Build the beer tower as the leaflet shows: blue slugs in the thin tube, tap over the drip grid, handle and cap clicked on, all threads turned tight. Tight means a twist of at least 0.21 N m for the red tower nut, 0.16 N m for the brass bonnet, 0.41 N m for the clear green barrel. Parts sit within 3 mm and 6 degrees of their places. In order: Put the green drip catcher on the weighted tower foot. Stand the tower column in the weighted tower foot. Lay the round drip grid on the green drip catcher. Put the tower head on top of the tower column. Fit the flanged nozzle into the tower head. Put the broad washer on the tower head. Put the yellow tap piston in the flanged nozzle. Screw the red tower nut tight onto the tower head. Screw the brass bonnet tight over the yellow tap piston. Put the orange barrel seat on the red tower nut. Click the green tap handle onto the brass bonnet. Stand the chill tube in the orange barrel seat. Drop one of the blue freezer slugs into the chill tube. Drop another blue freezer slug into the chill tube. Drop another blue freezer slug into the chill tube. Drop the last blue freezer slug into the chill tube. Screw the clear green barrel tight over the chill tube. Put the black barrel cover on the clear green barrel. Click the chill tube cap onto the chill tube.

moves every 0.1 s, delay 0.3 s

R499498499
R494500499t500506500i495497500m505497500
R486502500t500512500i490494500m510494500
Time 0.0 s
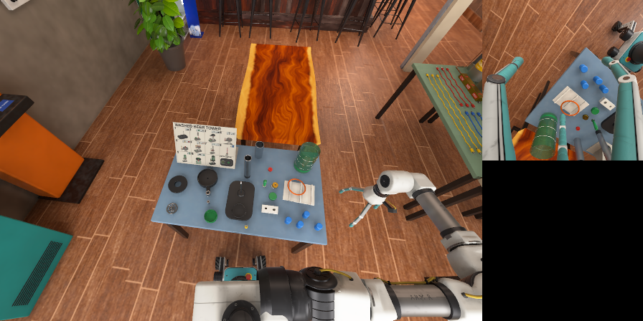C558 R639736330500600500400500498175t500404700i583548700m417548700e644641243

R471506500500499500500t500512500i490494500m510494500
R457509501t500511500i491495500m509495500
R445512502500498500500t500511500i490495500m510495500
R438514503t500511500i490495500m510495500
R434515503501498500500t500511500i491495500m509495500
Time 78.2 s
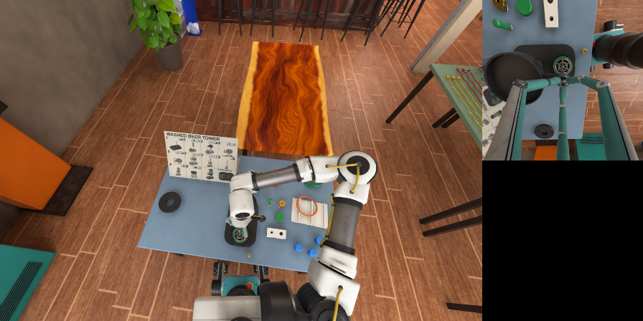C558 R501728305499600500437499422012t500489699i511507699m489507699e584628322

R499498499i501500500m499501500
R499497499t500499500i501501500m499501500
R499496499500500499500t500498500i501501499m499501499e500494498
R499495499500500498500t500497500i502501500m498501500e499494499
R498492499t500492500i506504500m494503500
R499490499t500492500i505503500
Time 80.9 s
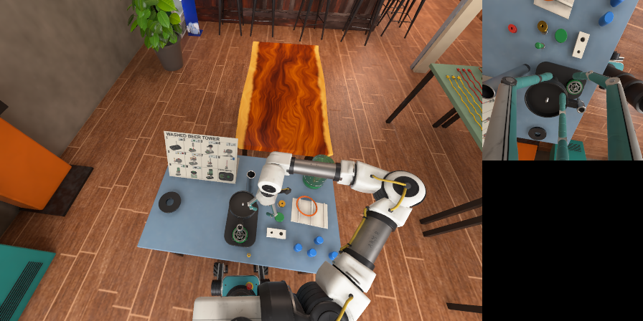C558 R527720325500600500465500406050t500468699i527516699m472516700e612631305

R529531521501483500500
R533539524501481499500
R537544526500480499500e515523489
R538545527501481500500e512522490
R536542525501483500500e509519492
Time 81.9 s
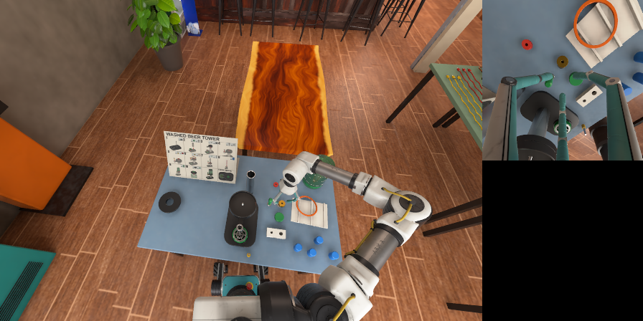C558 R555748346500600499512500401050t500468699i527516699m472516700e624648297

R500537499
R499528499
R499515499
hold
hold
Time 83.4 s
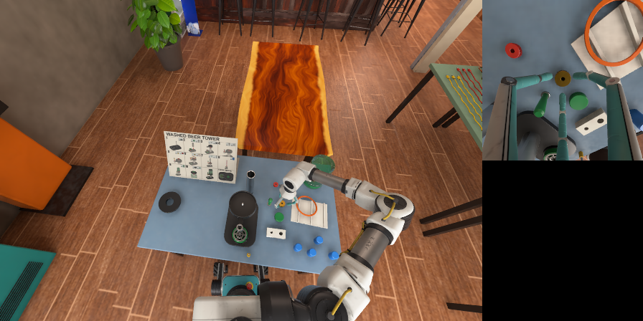C558 R559770349500600500520500402050t500468699i527516699m472516700e622658300

R501507499501500505500e506504493
hold
hold
hold
hold
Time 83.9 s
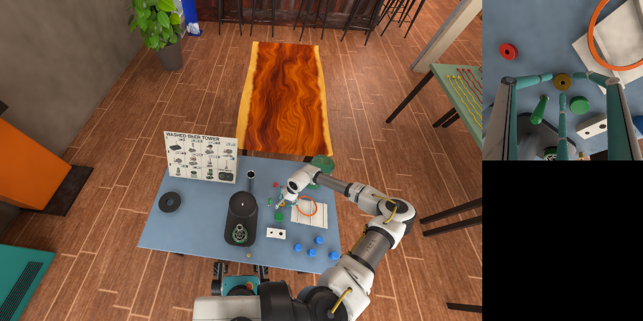C558 R559775349491600500520502402050t500468699i527516699m472516700e624661297

hold
Rt500503500i498499500m503499500
Rt500508500i493496500m507496500
Rt500512500i490494500m511494500
Rt500506500i495497500m505497500
Rt500503498i495497498m505497498
Rt500509496i488493495m512493495
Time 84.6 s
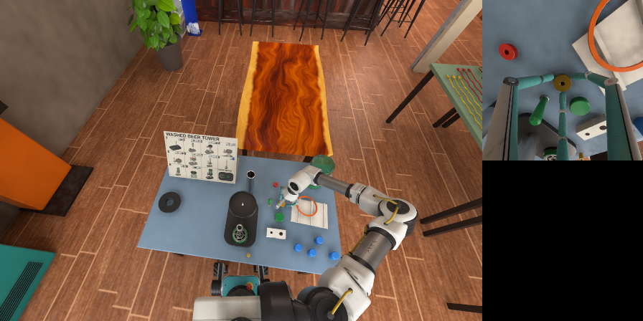C558 R559775349491600501520503402040t500474699i523513699m477513700e625660296

Rt500515494i480488492m520488492
Rt500515496i481489493m519489493
hold
hold
hold
Ri481488493
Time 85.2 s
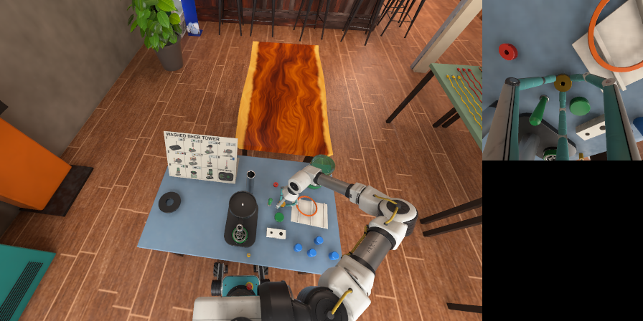C558 R559775349491600501520502402033t500478698i520512699m480511699e625660296

R499498499
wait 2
R499496499
R499494499
R499491501500500498500
R499488503500500496500
R500487509500500495500
R501489514500500495500
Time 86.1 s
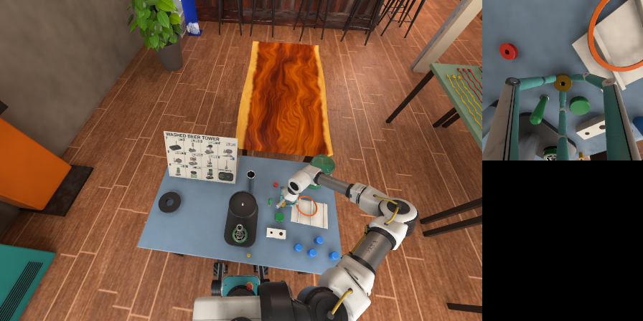C558 R559774349491600501520502402033t500478698i520512699m480511699e625660296

R504493522500500495500
R506496527500500495500
R506500527
R505504523
R504508517
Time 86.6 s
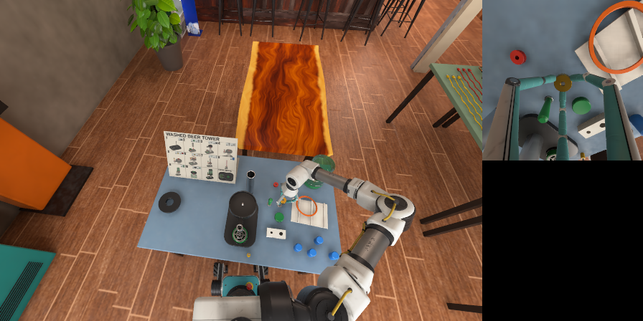C558 R561770354497600501520501402033t500478698i520512699m480511699e622658300

R502510510
R501509505i482487493m519491493
R500506501
R500503500
R499501499
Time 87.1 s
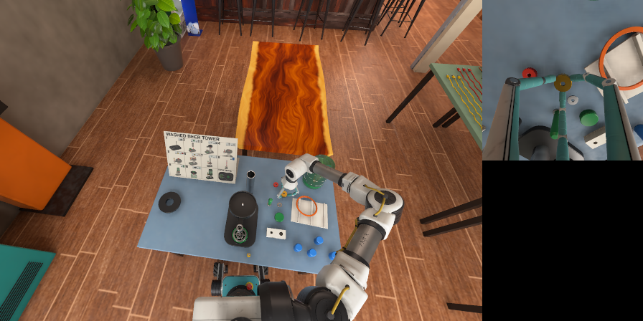C558 R563772363500600500520500402033t500478698i520512699m480511699e617660304

Ri480489493m517489494
hold
hold
Rt500507498i490494497m509495497
R499497499t500501500i500499500m500501500
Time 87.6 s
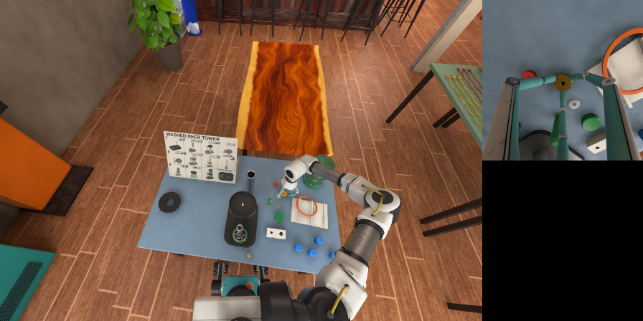C558 R563775364500600500520500402033t500478698i521511699m481512698e617661305

R499496499t500499500i501500500
R499495499t500498500i502500500m499501500
R499494499t500498500i502500500m499501500
R500490499t500497500i502501500m498501500
R500483499t500494500i504503500m494503500
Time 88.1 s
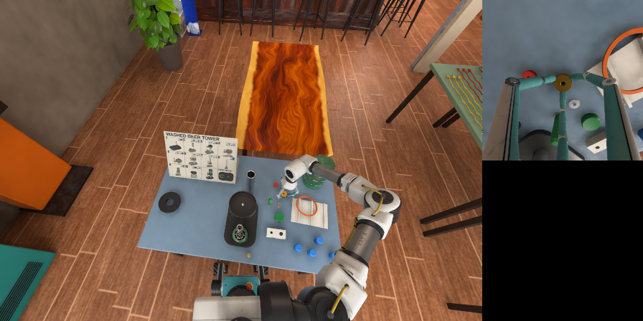C558 R563775364500600501520501402036t500476699i522512699m480513699e617661305

R500474499t500494500i504503500m494503500e503488497
R499463499t500495501i503503500m495502501
R498455499
R499458499
R499466499m499500500
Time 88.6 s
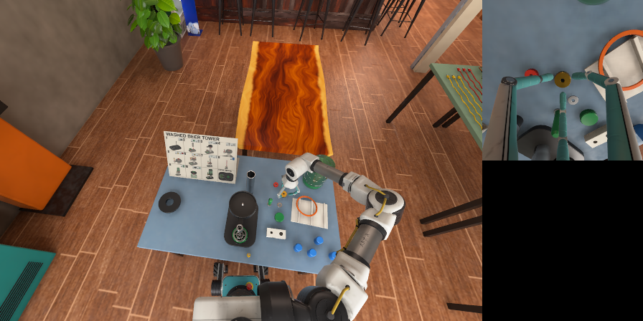C558 R563770364500600501520501402048t500470698i527515699m474516699e618658304

R499480499
R499490499
hold
hold
hold
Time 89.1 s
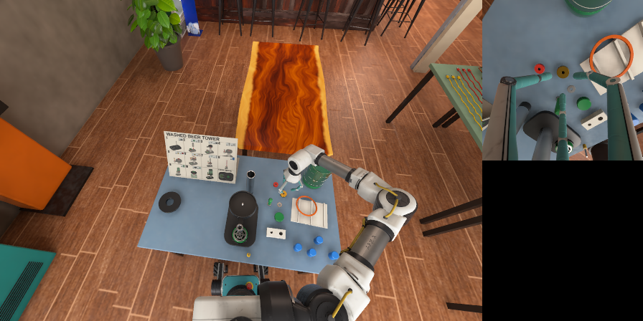C558 R563755365500600501520501402052t500467699i528516699m472516699e620652302

Rt500497501i503502501m497502501
Rt500481504i516510504m484509504
Rt500459504i536521504m465520504
Rt500452500i546527500m454527500
Rt500457496i538522496m462522496
Rt500476496
Ri508504498
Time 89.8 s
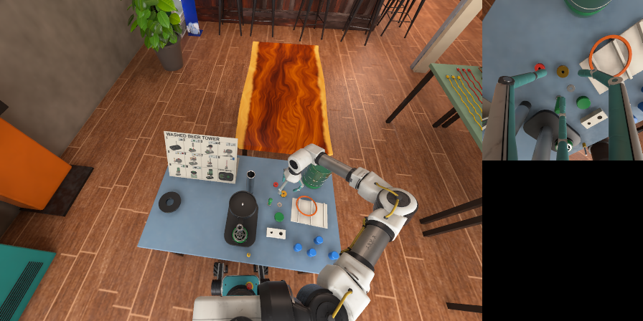C558 R563754364500600500520501402076t500455703i538522702m462522702e620652302

hold
hold
R497498496t500506500i495497500m504498500
R496498492t500511500i490494500m509495500
R495498489t500511500i490495500m509495500
R495499489t500510499i491495499m509495499
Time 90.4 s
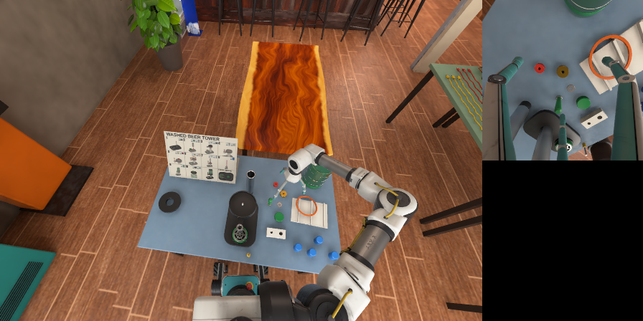C558 R563754364500600500520501402175t500404700i584548700m417548700e620652302

R495499489t500511499i491495499m509495499
R495499489t500511500i491494500m509495500
R495499489t500513500i489494500m510494500
R494499489t500513500i489493500m511494500
R494500489t500512500i490494500m510494500
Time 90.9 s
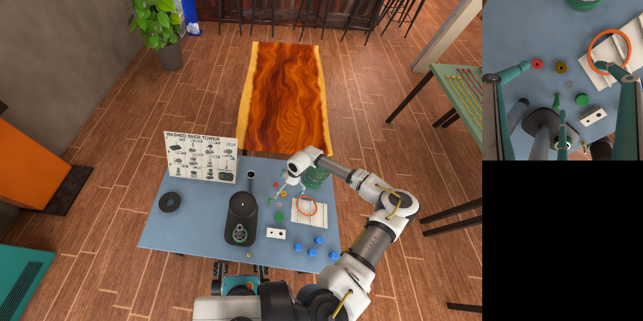C558 R562754361500600501520501402146t500421699i568540699m431540699e621651301

R494501489t500512500i489494500m510494500
R495502489t500512500i489494500m511494500
R495503489t500512500i489494500m510494500
R495504489t500512500i489494500m510494500e501499499
R495504490t500512491i490494493m510494497
